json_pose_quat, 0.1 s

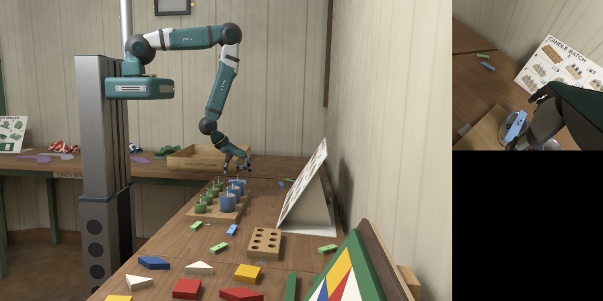R 423 108 120, 1 20 -98, 100 -4 1, 60, tips 15 -4 124, 15 98 125, 6 43 73. Base. Camera 534 -1296 456, -11 98 -17, 99 11 0
{"arm": {"position": [0.423, 0.108, 0.120], "rotation": [0.068, -0.716, -0.690, -0.076], "gripper": 0.060, "thumb": [0.015, -0.004, 0.124], "index": [0.015, 0.098, 0.125], "middle": [0.006, 0.043, 0.073]}, "base": [0.000, 0.000, 0.000]}

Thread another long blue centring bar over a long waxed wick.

{"arm": {"position": [0.449, 0.137, 0.146], "rotation": [0.054, -0.678, -0.730, -0.060], "middle": [0.006, 0.044, 0.074]}}
